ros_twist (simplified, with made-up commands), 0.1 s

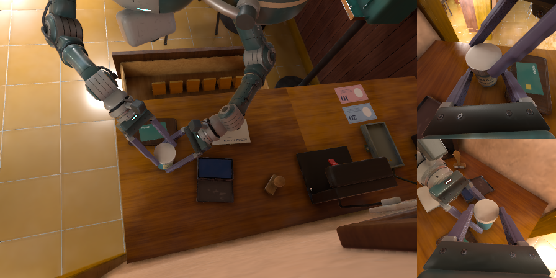R 417 155 993, 35 75 -56, 91 -42 -1, 58. L 417 158 939, 52 -65 -55, -78 -63 0, 64. Camera 630 211 1667, -39 7 -92, -21 96 17

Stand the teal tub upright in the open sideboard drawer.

right_twist: {linear: {x: 0.000, y: 0.000, z: 0.000}, angular: {x: 0.00, y: 0.00, z: 0.00}}
right_gripper: {position: 0.052}
left_twist: {linear: {x: -0.091, y: 0.102, z: 0.074}, angular: {x: 0.00, y: 0.00, z: 0.00}}
left_gripper: {position: 0.064}
